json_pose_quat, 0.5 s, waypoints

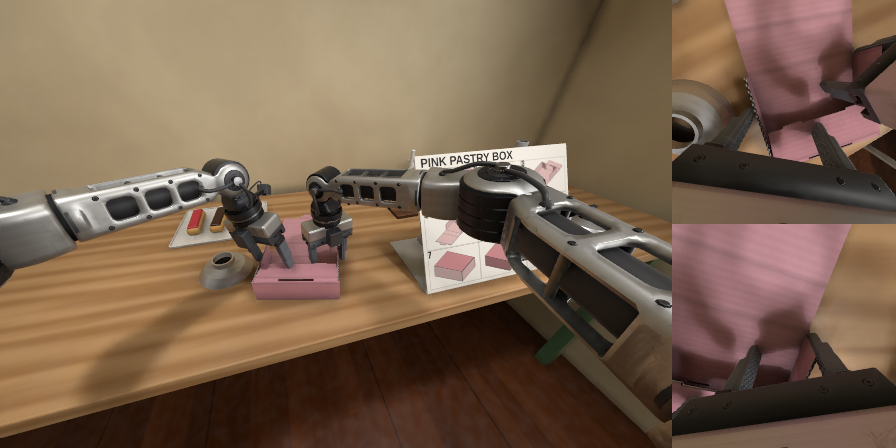R 554 -79 15, 1 -1 -100, 32 -95 1, 67. L 535 52 59, 4 -24 -97, -59 -79 17, 82. Base. Camera 124 -17 415, 82 -16 -56, -19 -98 0
{"right": {"position": [0.554, -0.079, 0.015], "rotation": [0.006, 0.987, 0.162, 0.004], "gripper": 0.067}, "left": {"position": [0.535, 0.052, 0.059], "rotation": [0.107, 0.944, -0.306, 0.054], "gripper": 0.082}, "base": [0.000, 0.000, 0.000]}

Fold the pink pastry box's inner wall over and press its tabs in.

{"right": {"position": [0.551, -0.078, 0.000], "rotation": [0.017, 0.986, 0.165, -0.003], "gripper": 0.066}, "left": {"position": [0.537, 0.049, 0.048], "rotation": [0.072, 0.948, -0.306, 0.045]}}
